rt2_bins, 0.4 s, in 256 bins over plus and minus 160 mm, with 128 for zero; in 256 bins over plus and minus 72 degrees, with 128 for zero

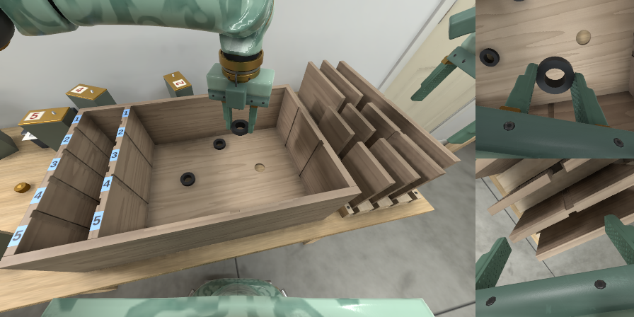R 451 -381 237, 0 1 -100, 100 -6 0, 110. L 479 -6 182, -1 0 -100, -23 -97 0, 40. Base. Head 0 54. Camera 195 0 451, 58 0 -81, 0 -100 0

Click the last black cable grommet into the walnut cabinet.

0 128 128 128 128 128 128 0 127 87 73 128 128 112 186 128 128 128 128 128
